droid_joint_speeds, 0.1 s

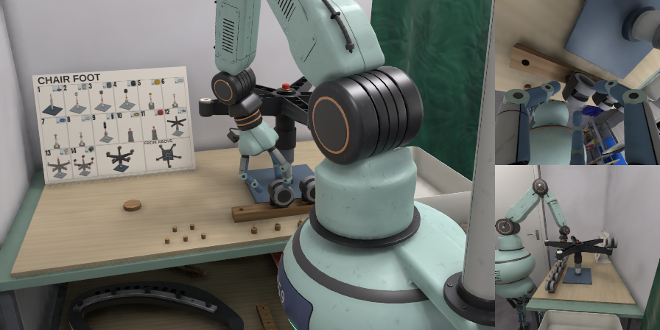R joints 75 37 122 -26 32 129, 2 -382 102, -34 8 -94, -94 1 35, 60, tips 0 -38 146, 33 19 147, -33 19 147. Torso joints 310. Base. Camera 294 576 581, -21 -89 -40, -97 24 -2

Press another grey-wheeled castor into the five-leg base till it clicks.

[0.02, 0.14, 0.00, -0.12, -0.13, 0.11, 0.58, 0.000, 0.000, 0.000, 0.000, 0.000, 0.000, 0.000, 0.000, 0.000, 0.000, 0.000, 0.000, 0.00]
